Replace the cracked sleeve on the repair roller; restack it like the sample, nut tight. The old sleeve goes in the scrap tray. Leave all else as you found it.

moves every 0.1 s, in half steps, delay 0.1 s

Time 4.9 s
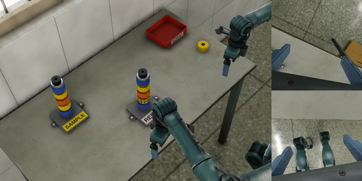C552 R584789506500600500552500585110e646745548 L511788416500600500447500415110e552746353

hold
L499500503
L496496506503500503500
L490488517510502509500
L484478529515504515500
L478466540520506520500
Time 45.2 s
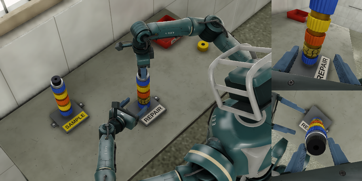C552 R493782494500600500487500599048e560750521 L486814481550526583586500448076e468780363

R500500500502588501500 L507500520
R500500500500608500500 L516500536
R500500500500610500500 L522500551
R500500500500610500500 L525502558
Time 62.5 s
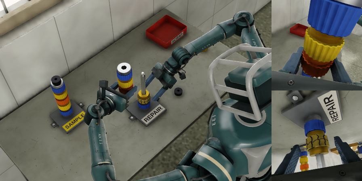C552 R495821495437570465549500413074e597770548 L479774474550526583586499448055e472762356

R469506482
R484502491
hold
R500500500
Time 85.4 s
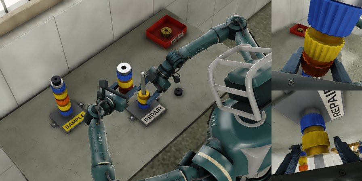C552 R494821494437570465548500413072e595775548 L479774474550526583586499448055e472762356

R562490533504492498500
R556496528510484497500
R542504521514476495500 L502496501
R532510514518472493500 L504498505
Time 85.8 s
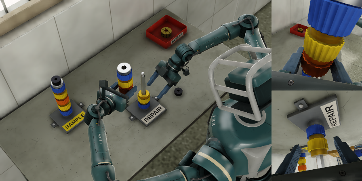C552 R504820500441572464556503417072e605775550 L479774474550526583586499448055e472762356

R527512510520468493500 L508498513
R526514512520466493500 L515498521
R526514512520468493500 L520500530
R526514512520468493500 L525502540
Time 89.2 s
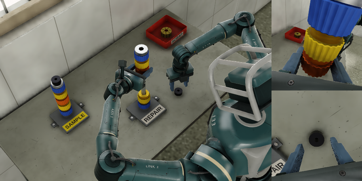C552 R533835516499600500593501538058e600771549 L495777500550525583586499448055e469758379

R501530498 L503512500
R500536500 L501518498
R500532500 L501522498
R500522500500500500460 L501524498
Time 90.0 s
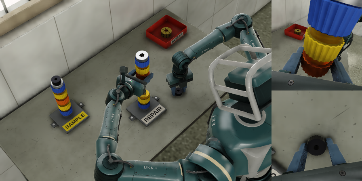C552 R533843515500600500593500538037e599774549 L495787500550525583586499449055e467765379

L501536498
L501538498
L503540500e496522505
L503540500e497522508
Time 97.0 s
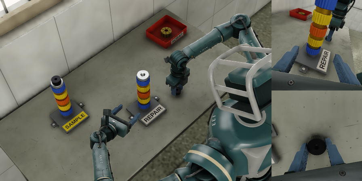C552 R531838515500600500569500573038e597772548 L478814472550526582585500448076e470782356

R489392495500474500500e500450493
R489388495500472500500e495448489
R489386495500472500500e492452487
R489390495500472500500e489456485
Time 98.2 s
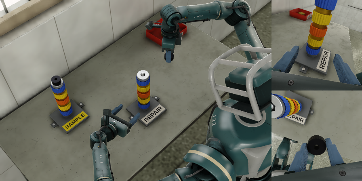C552 R516775506500600500513500599038e580743532 L478814472550526582585500448076e470782356

R409506448502474501500e415502443
R418508453500474503500e425504443
R437512464500476503500
R458516479500480500500
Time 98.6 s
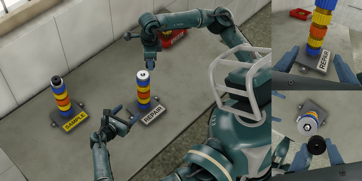C552 R497776495500600500492500600038e564744520 L478814472550526582585500448076e470782356

R478518489500488500500
R492514497
R500508500
hold
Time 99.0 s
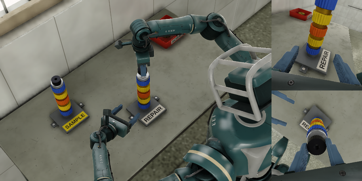C552 R493780493500600500485500599038e561745518 L478814472550526582585500448076e470782356

hold
hold
R502506501
R502512501
R499512502
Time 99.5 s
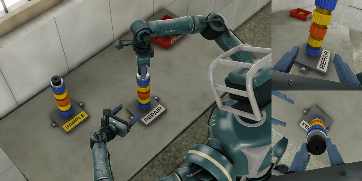C552 R494781494500600500485500599038e562746519 L478814472550526582585500448076e470782356

R499510502500508500500
R500506500500546500500
R500506500500588500500
R500506500500608500500
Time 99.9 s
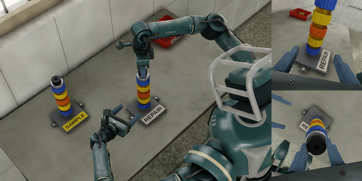C552 R493782493500600500508500600038e562746519 L478814472550526582585500448076e470782356

R499506502500612500500e508482496
R499506502500612500500 L500500500
R499506502500612500500
R500506503500612500500
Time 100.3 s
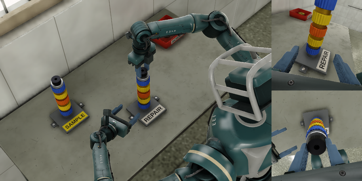C552 R493782493500600500579500561038e563742518 L478814472550526582585500448076e470782356

R500506503501612498500e507482490
R500506503501612498500
R500506503501612498500
R502506501501612498500
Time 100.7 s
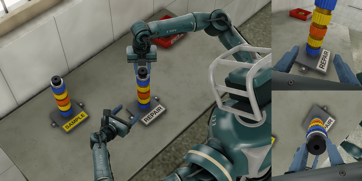C552 R493782493500600499598500482038e565738516 L478814472550526582585500448076e470782356

R502506501501614498500e508478486
R503506502501612498500
R503506502501610498500
R503506502501612498500
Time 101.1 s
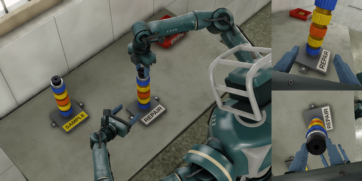C552 R493782493499600500552500415038e566734513 L478814472550526582585500448076e470782356

R504506501500612497500e504478478
R504506501500612497500
R504506501500612497500
R503506500500614497500
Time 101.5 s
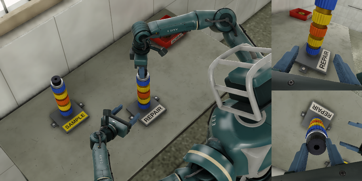C552 R493782494499600500472500404038e567729508 L478814472550526582585500448076e470782356

R503506500500612497500e503482472
R503506500500610497500e501488481
R503506500500612497500
R503506500498614499500e500498497
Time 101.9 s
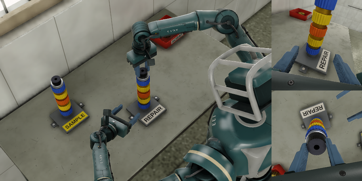C552 R493782494499600501410499457038e568726504 L478814472550526582585500448076e470782356

R503506500498612499500e498506506
R503506500498610499500e499502502
R501506498498612499500e499500502
R501506498498612499500
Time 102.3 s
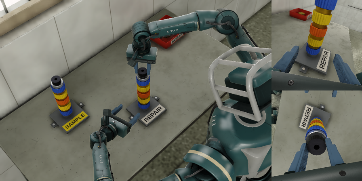C552 R493782494499600501404499529038e568726504 L478814472550526582585500448076e470782356

R501506498498608499500
R501506498498596499500
R501506498498586499500
R501506498498572499500e500482456
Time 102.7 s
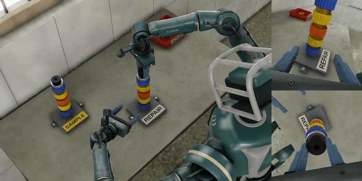C552 R493782494500600500460500592038e568724500 L478814472550526582585500448076e470782356

R501506498498542499500
hold
hold
R500506500500500500510
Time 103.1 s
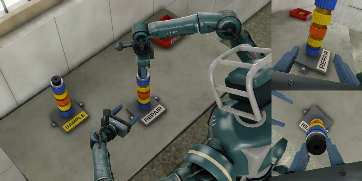C552 R493782494500600500485500599038e568722495 L478814472550526582585500448076e470782356

hold
hold
hold
R501500498498490499500
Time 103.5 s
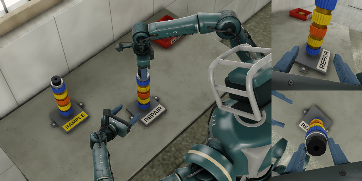C552 R493783494500600500485500599048e568722495 L478814472550526582585500448076e470782356

R501500498498450499500
R500500500500410500500
R499500502500392500500e499520542
R500500500500388500500
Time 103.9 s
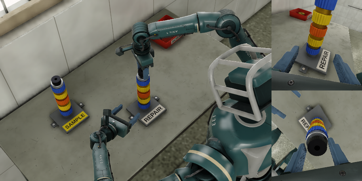C552 R493783493500600500442500581048e568725501 L478814472550526582585500448076e470782356

R499500502499392502500
R500500500499392502500
R500500500500390500500
R500500500500390500500
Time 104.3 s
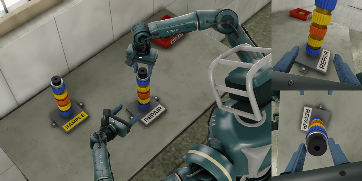C552 R493783494500600500401500511048e567729508 L478814472550526582585500448076e470782356

R500500500500390500500
R500500500500390500500
R500500500500388500500e494518515
R499500502500390500500e497512510
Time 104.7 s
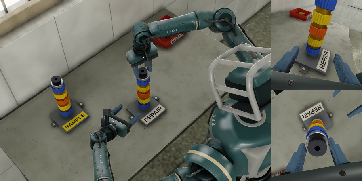C552 R493783494500600500425500434048e566733512 L478814472550526582585500448076e470782356

R500500500498390499500
R500500500498390499500e496514512
R500502500499390502500
R501500498499390502500
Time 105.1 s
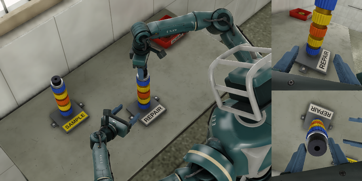C552 R493783494500600500499500400048e565736515 L478814472550526582585500448076e470782356

R500500500500390500500
R499500502500390500500
R500500500500390500500
R500500500500390500500e494514505
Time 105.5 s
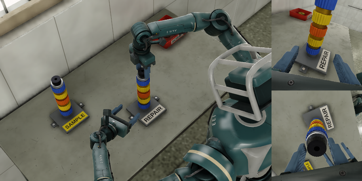C552 R493783494500600500573500432048e564741518 L478814472550526582585500448076e470782356

R498500499500388500500
R498500499500390500500
R500500500498388499500
R502500501498388499500
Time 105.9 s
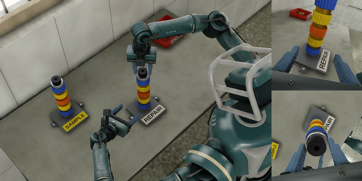C552 R493783494500600500600500509048e562745519 L478814472550526582585500448076e470782356

R500500500500390500500e499510504
R500502500500392500500
R500500500500390500500
R500500500500388500500
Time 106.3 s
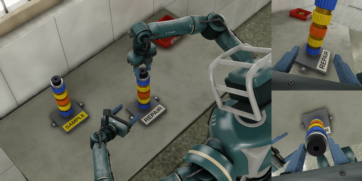C552 R493783494500600500560500580048e561748520 L478814472550526582585500448076e470782356

R500500500500390500500
R501500498500400500500
R500500500500440500500
R500500500
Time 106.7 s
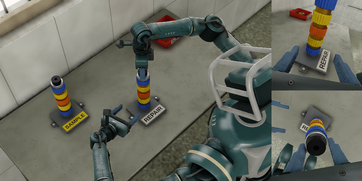C552 R493783494500600500488500599048e560751521 L478814472550526582585500448076e470782356

hold
hold
R500500500500500500460
R500500500500500500460
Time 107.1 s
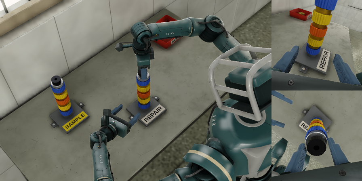C552 R493783494500600500485500599048e560751521 L478814472550526582585500448076e470782356

R500500500500500500460
R500500500500500500490
R500500500500510500490
R500500500500550500490
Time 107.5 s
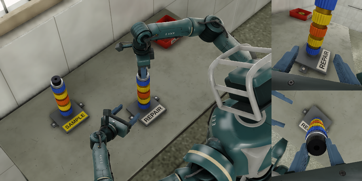C552 R493783494500600500485500599038e560751521 L478814472550526582585500448076e470782356

R500500500500590500500e505484496
R500500500500606500500
R499500502500606500500
R499500502500608500500
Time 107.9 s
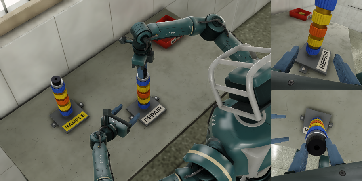C552 R493783493500600500549500587038e561748520 L478814472550526582585500448076e470782356

R499500502500608500500
R500500503500608500500e508480493
R500500503500608500500
R500500503501608498500
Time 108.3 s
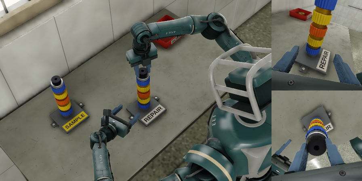C552 R493783493500600500594500534038e562745519 L478814472550526582585500448076e470782356

R500500503501608498500
R502500501501610498500
R502500501501608498500
R502500501501608498500e508478489
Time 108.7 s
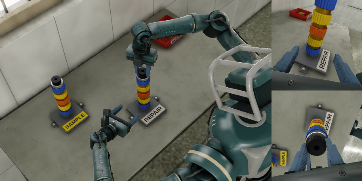C552 R493783493500600500584500445038e564741517 L478814472550526582585500448076e470782356

R503500502501608498500
R503500502501608498500
R503500502501608498500
R503500500501608498500e506478485
